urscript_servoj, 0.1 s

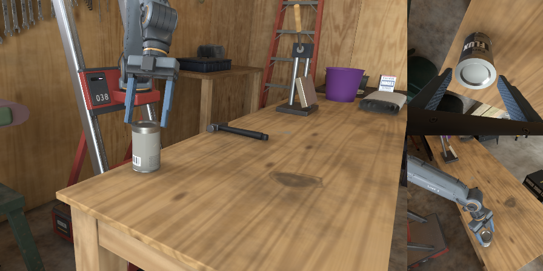R joints 39 28 88 -15 45 39, 615 -493 883, 13 -35 -93, 94 35 0, 88. Torso joints 458. Camera 1164 -1080 1101, -51 81 -30, 84 55 5
servoj([0.6846, 0.4952, 1.5409, -0.2659, 0.7891, 0.6876])
rq_move(80)
set_torso([0.458])

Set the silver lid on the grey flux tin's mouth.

servoj([0.6843, 0.4967, 1.5406, -0.2678, 0.7891, 0.6886])
rq_move(68)
